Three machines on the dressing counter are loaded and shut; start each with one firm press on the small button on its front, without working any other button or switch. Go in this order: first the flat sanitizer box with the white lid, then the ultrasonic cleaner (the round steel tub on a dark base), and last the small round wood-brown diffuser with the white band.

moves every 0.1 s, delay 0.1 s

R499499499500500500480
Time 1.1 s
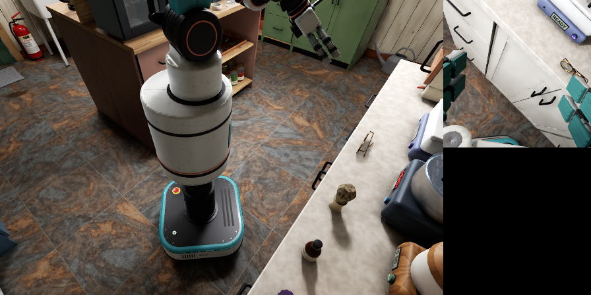C548 R587585432569570482488487402120e483455410

R501498495503503498500
R504496489509508496460
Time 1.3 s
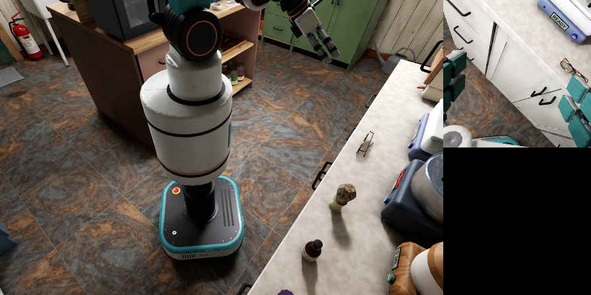C548 R587585432570570482487488402120e483455410

R506495485513511495500
R505495484513512494460
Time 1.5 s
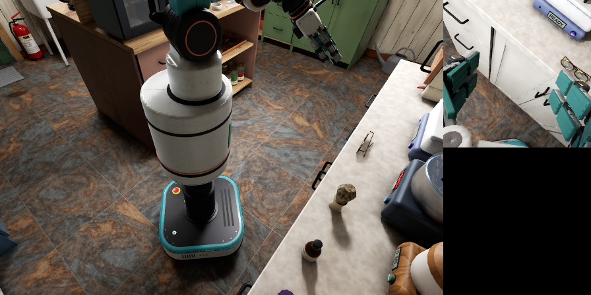C548 R588584429571569483480497402086e482455409

R505496485513512494500
R506496486513512494471
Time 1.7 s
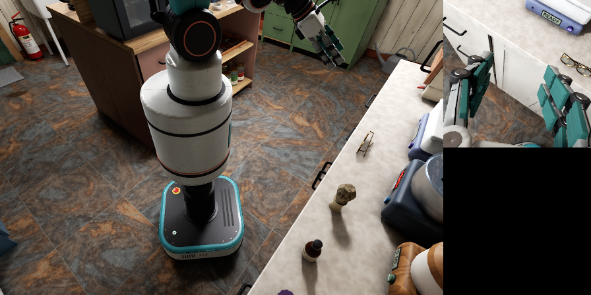C548 R590583426572567484471508405060e481455409

R506496486513512495500
R505497486513512495470
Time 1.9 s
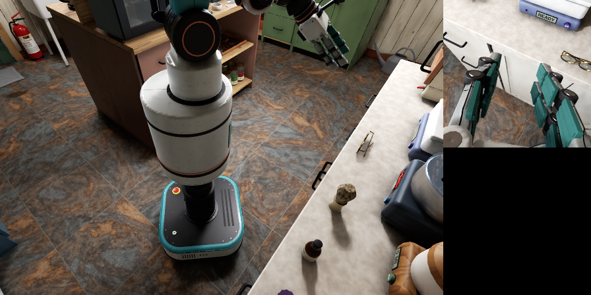C548 R591583423573566484463519409040e482455409

R505497485513512495500
R505497486513512495471
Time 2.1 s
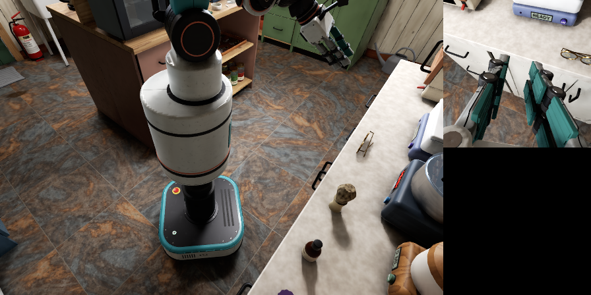C548 R593582420574565484455530416020e482455409

R505497486513512495500
R505497486513512495500
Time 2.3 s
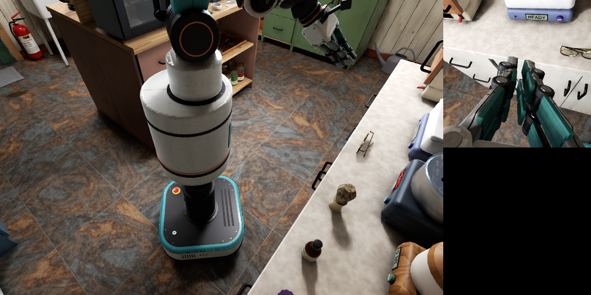C548 R594582418575565484451537421008e482455409

R505498486514512496500
R505498486514511496500
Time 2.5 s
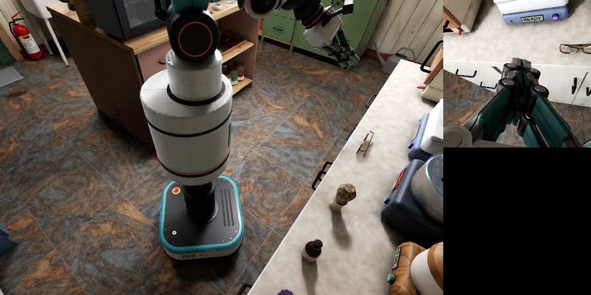C548 R595582414575564484444549433000e483455409

R506498487513512496500
R505499487513512497500
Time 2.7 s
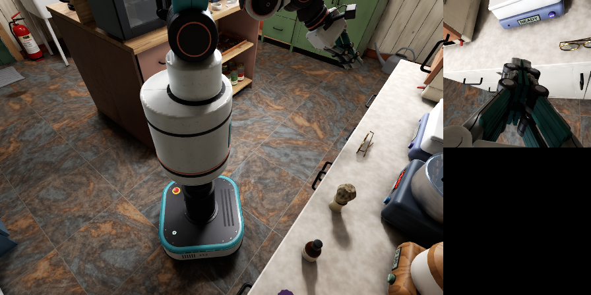C548 R597582412576563484441556441000e483455409

R505499488514512498500
R505498487514512499500
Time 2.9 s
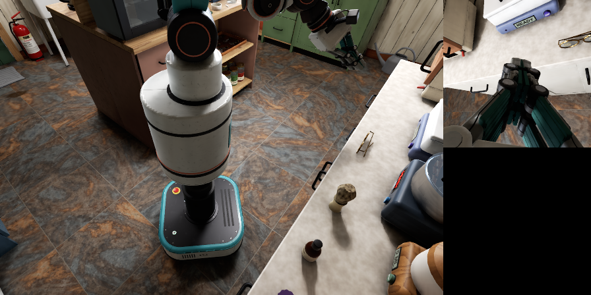C548 R598582409575564484437564456000e484455409

R505498488513513499500
R505499488513513500500
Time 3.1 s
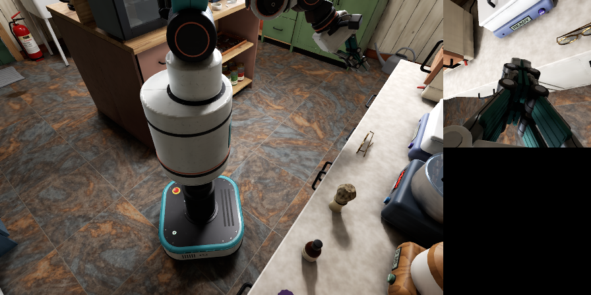C548 R600581406574565484433568470000e484455409

R506499488513513500500
R506499489513513501500
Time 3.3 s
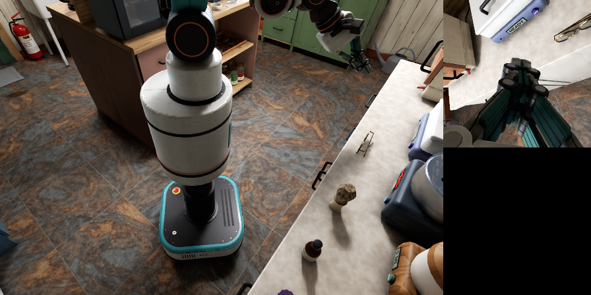C548 R601582404573566483431570481000e485455409

R505499489512513501500
R505498489512514501500
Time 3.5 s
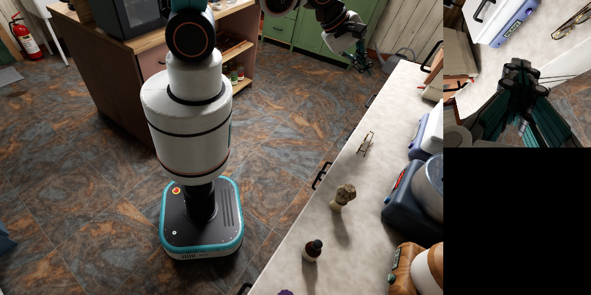C548 R603582401570569483429571498000e485455409

R505499490512514502500
R506499490511514502500
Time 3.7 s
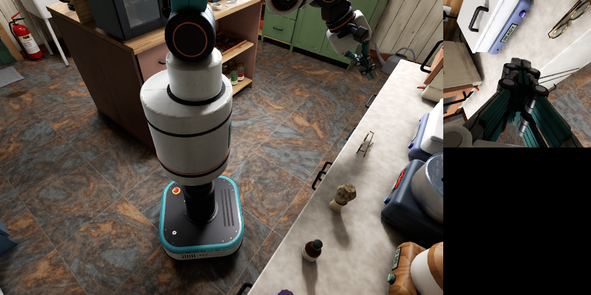C548 R604582399567572482429569513000e485455409

R506499490511514502500
R506498491511515502500
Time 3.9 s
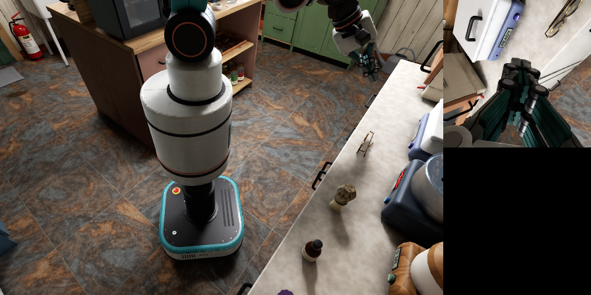C548 R606582397565574482430567523000e486455409

R506498491511515503500
R506499491510515503500
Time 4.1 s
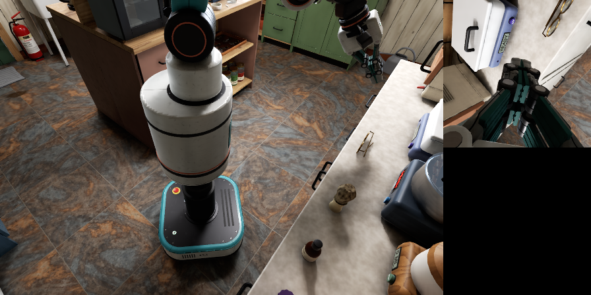C548 R608582395560578481433562540000e487455408

R506499491509515503500
R506499492509515502500
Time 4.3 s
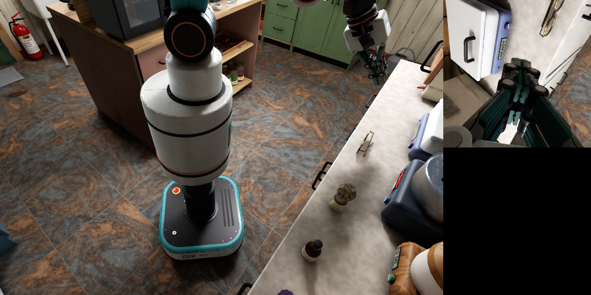C548 R609582393556581480436557552000e489455408

R506499492510516501500
R506499492509516501500
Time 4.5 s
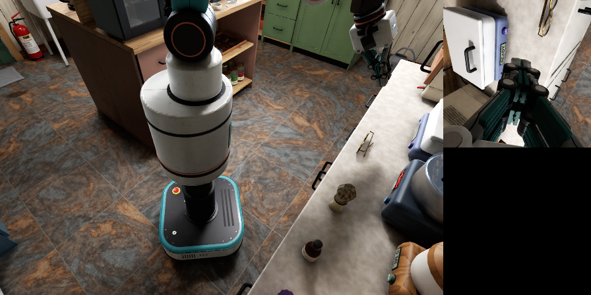C548 R611582391552583480442552564000e491455408

R507498492508516501500
R507499493509516501500
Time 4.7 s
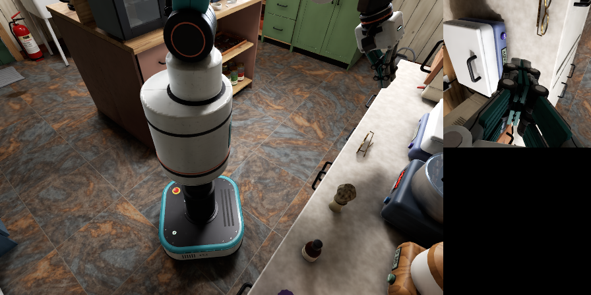C548 R612582390549585479451546574000e493455408

R507500493509517500500
R507499493508517500500
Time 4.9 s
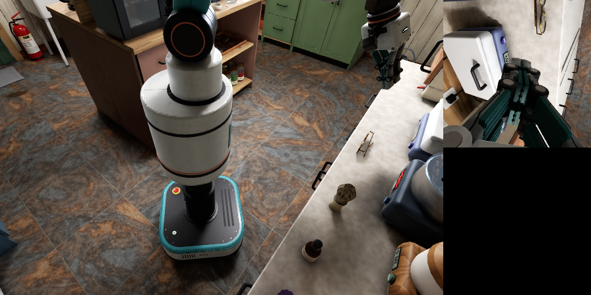C548 R614582388545587479460540583000e495456408

R507499493507516500500
R507500493507516500500
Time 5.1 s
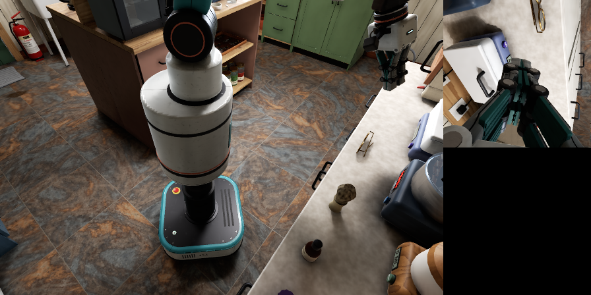C548 R616582387543588479469536588000e498456407

R508500493507517500500
R508500494507517500500
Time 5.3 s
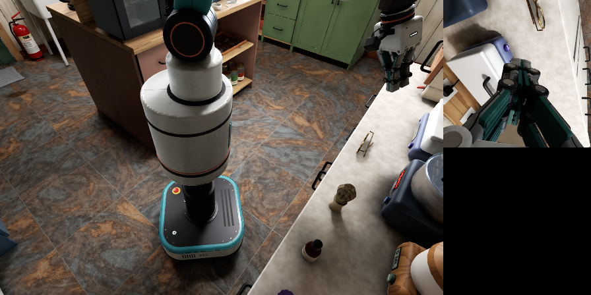C548 R618582385540589479483530594000e500457407

R509500494507517500500
R509501494507517499500
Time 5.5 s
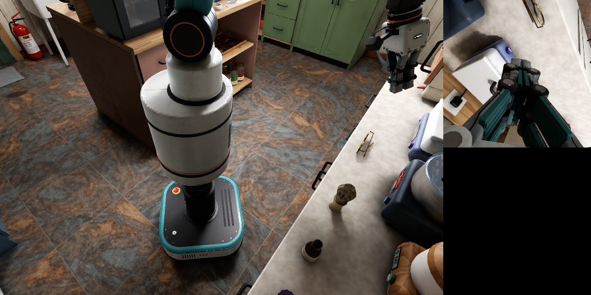C548 R620583384537591478496525597000e503457406

R509501494506518499500
R509502494506518499500
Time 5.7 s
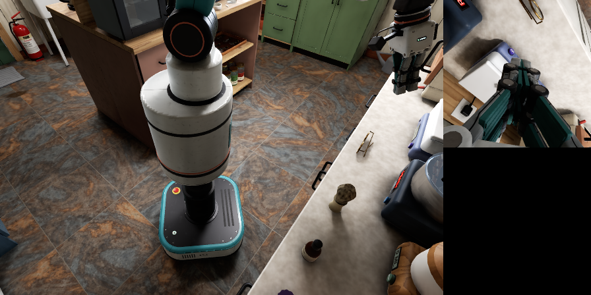C548 R622583383535591479506521598000e506458406

R510502495506517498500
R509503495506517498500
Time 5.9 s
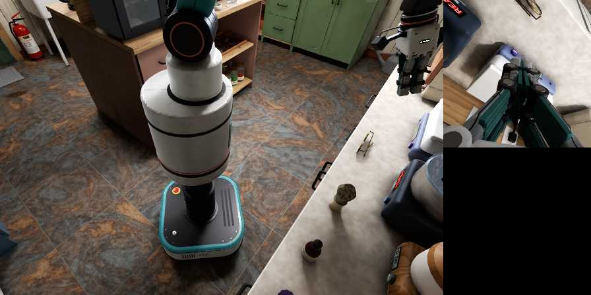C548 R624584382532592478520516597000e509459405

R509503495506517498500
R510503495505517497500
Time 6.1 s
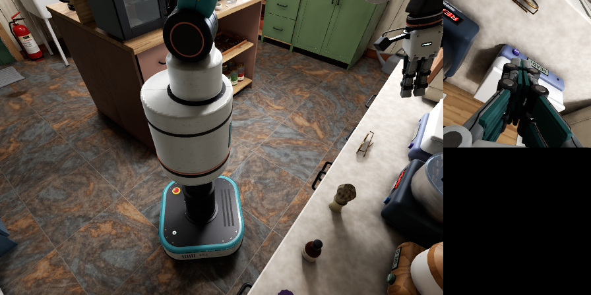C548 R627585381531593478533511594000e512460405

R510504495505517497500
R510505495505517497500
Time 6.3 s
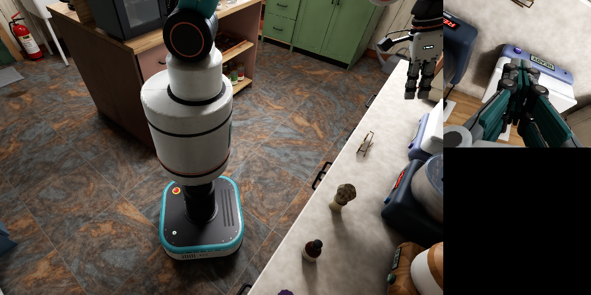C548 R630586379529593478548505587000e515461404

R507504496504513497500
hold
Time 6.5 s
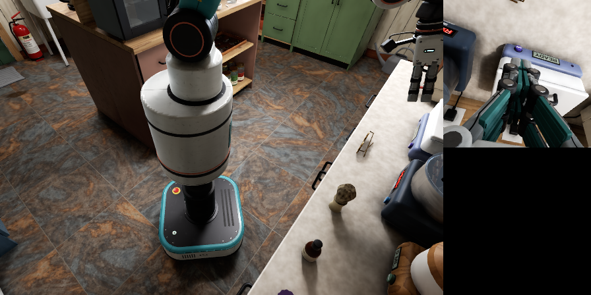C548 R632587378529593478559501581000e519462404

hold
hold
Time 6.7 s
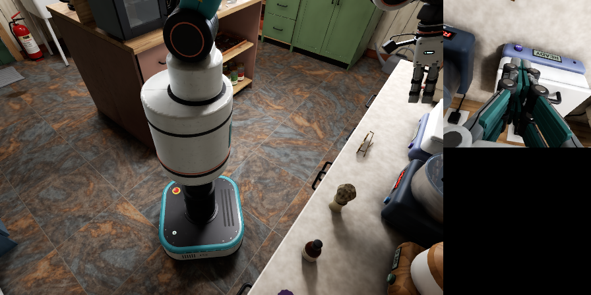C548 R632588378529593478561500579000e520462404

hold
R500499500
hold
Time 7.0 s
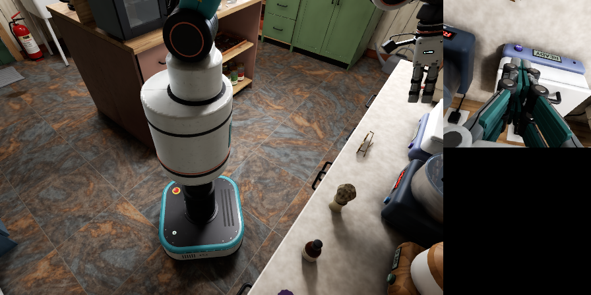C548 R632588378529593478561500579000e519462404

R499498500
hold
hold
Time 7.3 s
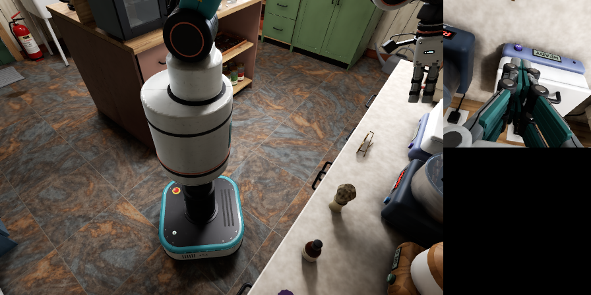C548 R633588378529593478561500579000e519462404

R499500500
R500511500
